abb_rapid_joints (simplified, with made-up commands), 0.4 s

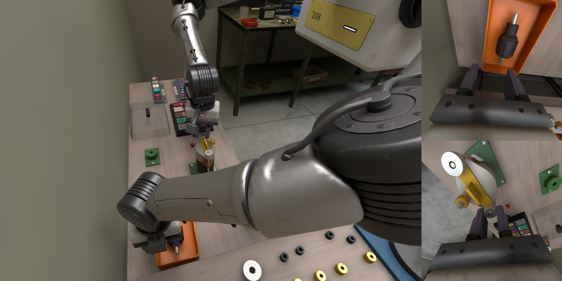R joints 77 16 -110 101 72 -70 20, 424 -5 166, 0 0 -100, 94 -34 0, 21. L joints 79 31 -120 68 -86 53 -54, 589 265 101, 0 0 -100, -100 4 0, 50. Torso joints 525. Base. Camera 542 468 591, -21 -69 -69, -96 27 3
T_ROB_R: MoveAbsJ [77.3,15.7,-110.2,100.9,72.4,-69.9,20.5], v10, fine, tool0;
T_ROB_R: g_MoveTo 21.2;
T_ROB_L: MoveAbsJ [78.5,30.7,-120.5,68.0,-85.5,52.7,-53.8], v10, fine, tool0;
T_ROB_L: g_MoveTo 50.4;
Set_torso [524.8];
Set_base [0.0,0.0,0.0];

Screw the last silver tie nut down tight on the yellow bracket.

T_ROB_R: MoveAbsJ [73.2,16.3,-105.4,101.5,69.5,-74.4,63.0], v50, fine, tool0;
T_ROB_R: g_MoveTo 36.2;
T_ROB_L: MoveAbsJ [78.5,30.6,-120.5,67.9,-85.5,52.7,-53.8], v10, fine, tool0;
